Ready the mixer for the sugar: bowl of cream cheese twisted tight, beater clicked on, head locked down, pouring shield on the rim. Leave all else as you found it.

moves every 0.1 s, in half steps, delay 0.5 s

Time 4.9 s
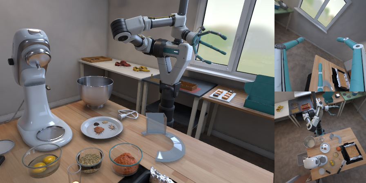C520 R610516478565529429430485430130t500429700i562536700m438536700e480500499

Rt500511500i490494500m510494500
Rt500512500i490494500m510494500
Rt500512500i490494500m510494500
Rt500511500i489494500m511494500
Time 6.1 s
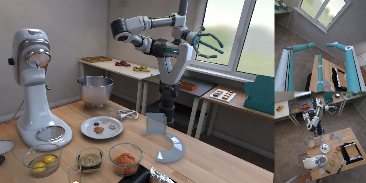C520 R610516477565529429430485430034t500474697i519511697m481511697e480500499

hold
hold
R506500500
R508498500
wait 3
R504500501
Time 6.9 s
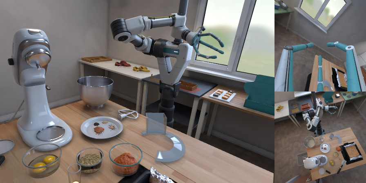C520 R610516477565529429430485430056t500466699i530517699m470517699e480500499

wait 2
R499502496502502500500
R486510484506508501500e485494511
R460520463512518503500e472492520
R431532441518530503500e456482534
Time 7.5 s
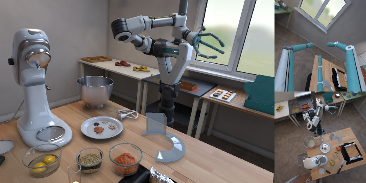C520 R611516477565529429430485430056t500466699i530517699m470517699e481500498

R396542422526544503500e441476547
R360548408531558500500e433468561
R325552403536570497500e422462577
R292550409537580493500e416460592
R262546420538590489500e412456608
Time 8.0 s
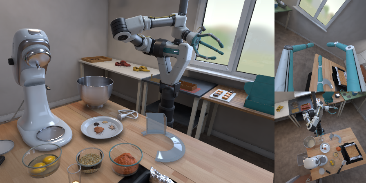C520 R607518474560532427426487434056t500466699i530517699m470517699e477499501

R240538441537596483500e415460621
R230530468535602478500e422464628
R228522496532604473500e428470634
R238516523526604470500e436476636
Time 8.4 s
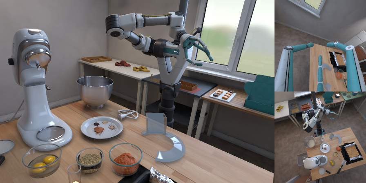C520 R581528458535546418408498460056t500466699i530517699m470517699e465493513

R255510546523602469500e445482634
R279508563517596467500e454490629
R310506571514586469500e463498619
R343506573509576471500e471504606
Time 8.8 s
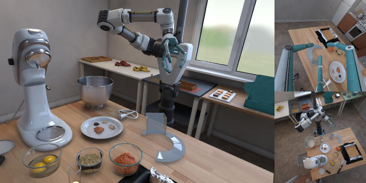C520 R528536449491564423403513522056t500466699i530517699m470517699e451488533

R377504568508564475500e479504590
R409504557505550481500e486506571
R442502541503534486500e491506549
R469500523
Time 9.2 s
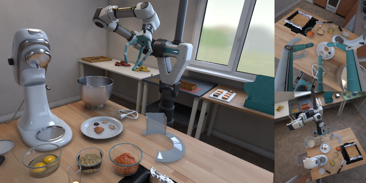C520 R492539457469575441429523567056t500466699i530517699m470517699e443485555

R491500510502508499500
R500498502
hold
hold
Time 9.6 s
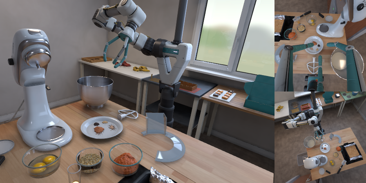C520 R470540469462582457461528588056t500466699i530517699m470517699e440486568

hold
hold
hold
hold
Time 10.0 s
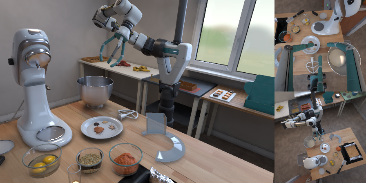C520 R467541471461583460466528590056t500466699i530517699m470517699e440486569

R504496499
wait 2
R495508521502494499500
R484520545505484497500
R472536575507474496500
R463546596510466494500
R458554607512462495500
R457558613514460495500
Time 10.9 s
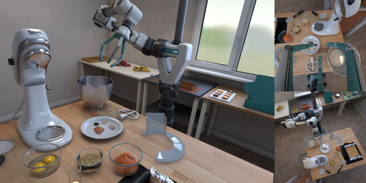C520 R467541471461583460466528590056t500466699i530517699m470517699e440486569

R457558613514460495500e512594662
R459558611514460493500e528588658
R458556609514460493500
R458556609514460495500
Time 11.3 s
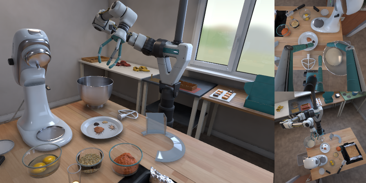C520 R462547483469586458454525585056t500466699i530517699m470517699e435498589

R458556607514460495500
R461554604514462495500
R467544587511468497500
R475534564509476496500
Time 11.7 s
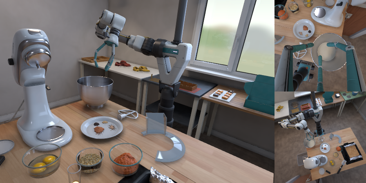C520 R455557502482590459436521574056t500466699i530517699m470517699e438513615

R486518538
R496508517
hold
hold
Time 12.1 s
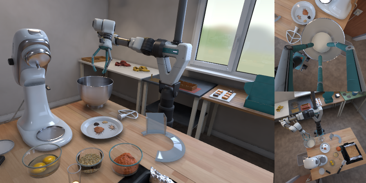C520 R448567520494593463421518559056t500466699i530517699m470517699e447524633

hold
R501518502
R501540504500498502500
R500560506
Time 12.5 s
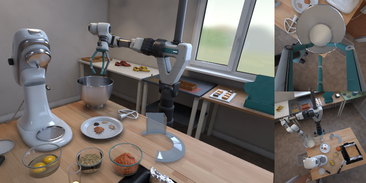C520 R446571527498594466417518553056t500466699i530517699m470517699e449526637

R501568504
R501568502
R502568500502500500500
R502560500
R502552500
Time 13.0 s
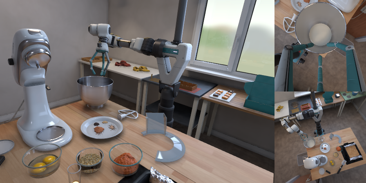C520 R445575527498594466417517553056t500466699i530517699m470517699e451528638

R504534499
hold
hold
hold
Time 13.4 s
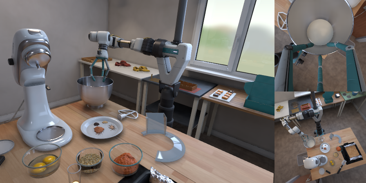C520 R445586528498594466417517553056t500466699i530517699m470517699e452529640

hold
Rt500504500i496498500m504498500
hold
Rt500504500
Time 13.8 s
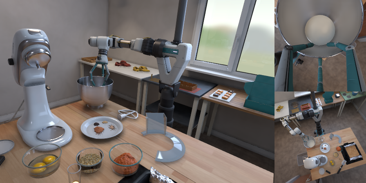C520 R445592528497594466417517553056t500466699i530517699m470517699e452529640

Rt500504500i496499500m504498500
Rt500504500i496499500
Rt500504500i496499500m504498500
Rt500504500i496498500m504498500
Rt500504500i496498500
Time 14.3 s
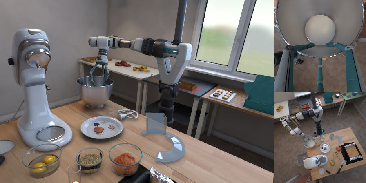C520 R445592528497594466417517553048t500470699i527515699m474515699e452529640

Rt500504500i496499500m503498500
Rt500505500i496499500m503498500
Ri496499500m503498500
Rt500505500i496499500m503498500
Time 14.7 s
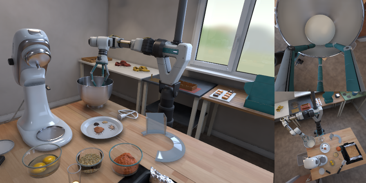C520 R445592527497594467417516553039t500473699i523513699m478513699e452529640

Rt500505500i496499500m503498500
Rt500505500i496499500m503498500
Rt500505500i496499500m503498500
Rt500505500i496499500m503498500
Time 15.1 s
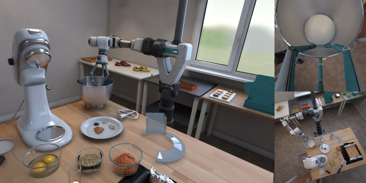C520 R445592527497594467417516553029t500479699i519510699m482510699e452529640

Rt500505500i496499500m503498500
Rt500505500i496499500m503498500
Rt500505500i495499500m503498500
Rt500505500i495498500m503498500
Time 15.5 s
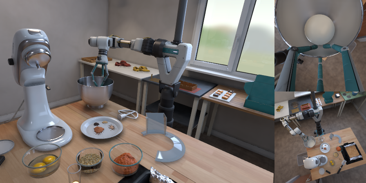C520 R445592527497594467417516553021t500484700i516508699m486508699e452529640

Rt500506500i495498500m499501500
Rt500506500i495498500m499501500
Rt500505500i495499500
Ri494498500
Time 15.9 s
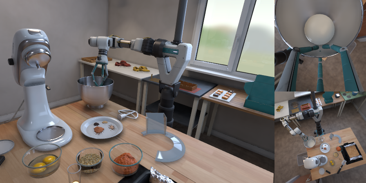C520 R445592527497594467417516553013t500489700i513506700m488506699e452529640

Ri494498500
Ri494498499
Rt500515494i482491492m517491494
Rt500528486i466482480m533481483
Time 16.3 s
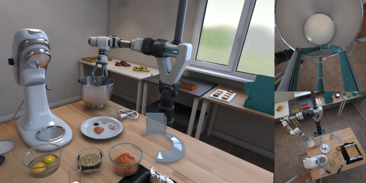C520 R445592527497594467417516553005t500496700i509504700m488507699e452529640

Rt500537479i455475469m543475473
Rt500532483i459477474m538478477
Rt500525488i466480480m531481483
Rt500527486i462478476m535479480
Rt500531484i458476472m539476476
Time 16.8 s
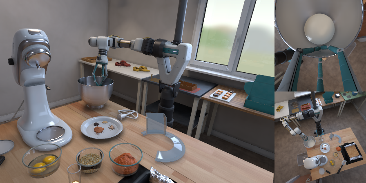C520 R445592528497594467417516553000t500499699i506503700m491506699e452529640

Rt500532482i456475470m541475474
hold
Rt500532483
hold
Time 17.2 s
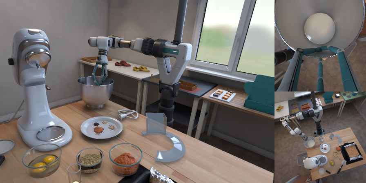C520 R445593528498595467417516553000t500502697i505503700m492506698e452529640

hold
R498472501494500500500
R494448500490500499500
R490424498485500500500
R491408494482500499500
R495404488482502499500i455479471
R497416479484502500500t500520488i477505491m542464472
R499428454484504500500i485517500m543457471
R502448428485506500500t499518489i484520500m542455470
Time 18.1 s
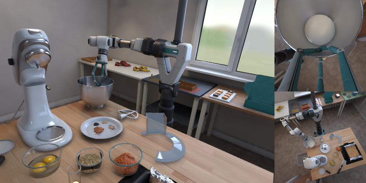C520 R444590528498594467417517553002t500504696i506502700m490508699e452529640

R506466404490508499500t499518489i482520498m541454470
R511478385492508500500t499517489i480520496m541453469e451466419
R513486375492508500500t499517489i480522496m542452468e449458402
R514488372492510500500t498517489m542452468e454458399
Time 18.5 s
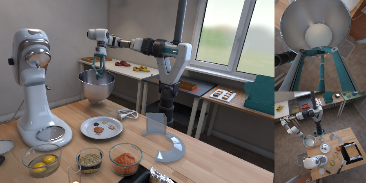C520 R442576525498592461417521552026t500514693i490480688m488517700e451527639

R516488372492510500500t498517489m542452467e460458397
R516490374491510502500t498517489m542452467
R514490373491510502500t498517489i481523497
R514488373491510502500t498518489
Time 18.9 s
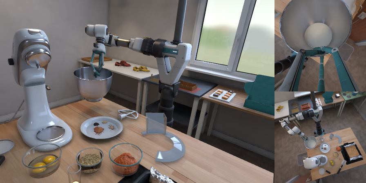C520 R443572509497591459419522555024t500514693i491482690m486515700e441521623

R507488376492510500500t498517489i482523497
R500490378492510500500t497517489e492484393
R487492383492512500500t497517489m544454467e498484402
R473494388491516502500t497517489i483522497
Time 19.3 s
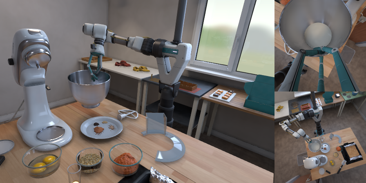C520 R444572487494591459423522560023t500514693i491482691m485514700e434512601

R455496395491518502500t497517489
R441500402493520502500t497517489
R432502410493520502500t497517489
R436502421491518502500t497517489
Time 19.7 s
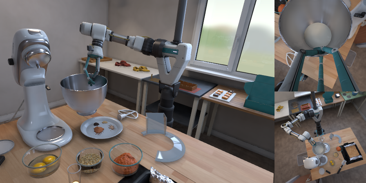C520 R444572466492591460426522564023t500514693i491483691m484513700e432508580

R448504439491514504500t497517489
R460506455t497517489
R469508467t497517489
R473510475493502502500t497517489
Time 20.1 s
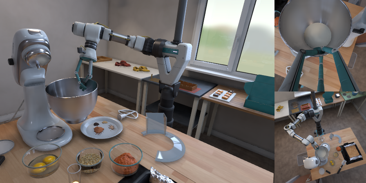C520 R436573448488591461433522571023t500514693i491483691m485513700e434507563

R484504483t497517489
R494498492t497517489
Rt497516490m544455467
Rt497516490
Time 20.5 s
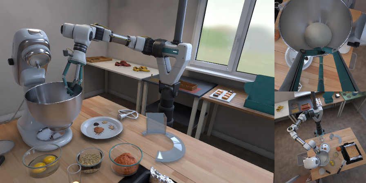C520 R426576437485591462439522576023t500514692i491483691m485513700e435509554

R505488503491500504500t497516489
R504488501489500503500t497516489e495500511
R504488501489500503500t497516490
Rt497516490
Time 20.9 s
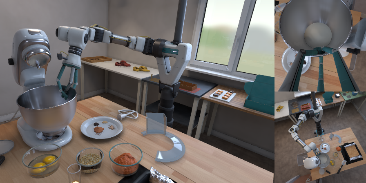C520 R423578434485591462439522576023t500514692i491483691m485513700e436511552

R505490503t497516490
R505490503491500502500t497516490
Rt497516490
Rt497516490
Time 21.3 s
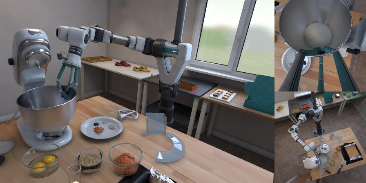C520 R423578434484591461439522576023t500514692i491483691m484514700e435510552

Rt497516490
Rt497516490i483522497
Rt497516490
R506488501t497516490
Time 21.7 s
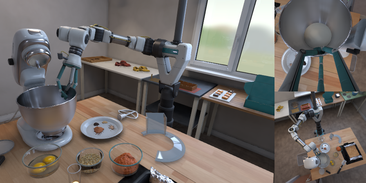C520 R423578434484590460439523576023t500514692i491483691m484514700e435510553

Rt497516490
Rt497516490
Rt497516490
Rt497516490
Rt497516490
Rt497516490
R504490501491500504500t497516490
R502496500488500505500t497516490
R500500500486500507500t497516490
R500502500486500507500t497516490m545455466
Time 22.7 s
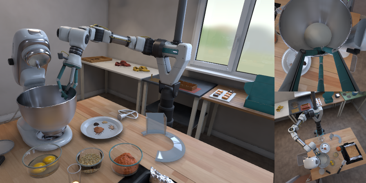C520 R423578434484590459439523576023t500514692i491483691m484514700e435510553

R500502500486500507500t497516490
R500502500486500507500t497516490
R502502500t497516490
R502502500t497516490
R504502501t497516490
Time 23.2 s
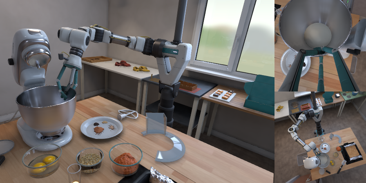C520 R422579434482588456438525575023t500514692i491483691m484514700e435511555

R506502501t497516490
R506502501t497516490
R505502503t497516490
R503502503t497516490
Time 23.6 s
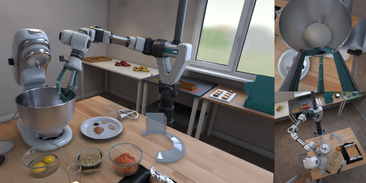C520 R421581433481587454438526574023t500514692i491483691m484514700e434512556

R503504503t497516490
R506504501t497516490
R505508503t497515491
R505490503t497515491m545455467
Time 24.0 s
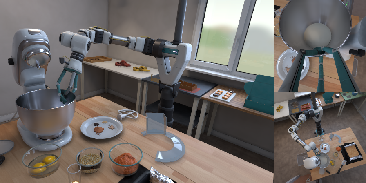C520 R421583433481587454438526574023t500514692i491483691m484514700e434513556

Rt497515491
Rt497516491
Rt497515491
Rt497516490
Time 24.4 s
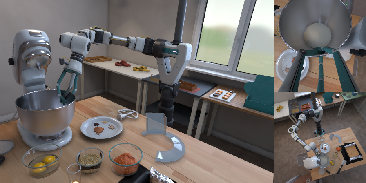C520 R421584433481587454438526574023t500515692i491484691m484514700e434513556

Rt497515490
R506492501t497515490
R510492501495504503500t497515490
R515494500498508501500t497515491
R519496497500516500500t497515491
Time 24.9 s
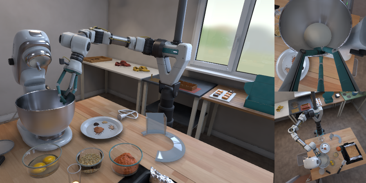C520 R421584433481587454438525574023t500514692i491484691m484513700e434513556

R522496493499522498500t497515491
R527496492498528500500t497515491
R527496490496530499500t497515491
R530496489496532501500t497515491
R528496487496532501500t497515491
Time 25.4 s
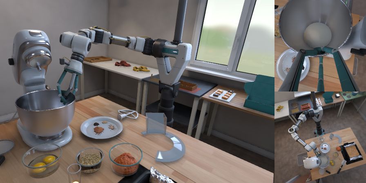C520 R422584433479588456441524577023t500515692i491484691m484513700e435512554

R528496487493534502500t497515491
R529500485493534504500t497515491
R529500483490534506500t497515491
R527500482490534506500t497515491e526482449
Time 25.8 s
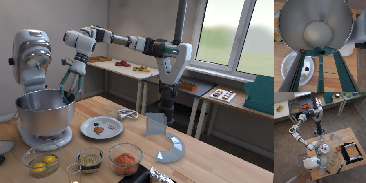C520 R426584431474588461455524586022t500515692i491484691m485513700e437510548

R528500480490534508500t497515491e528482447
R528500480492534508500t497515491e529490443
R528500478492534508500t497515491e529498443
R526500478492534506500t497515491i482521497e531498442
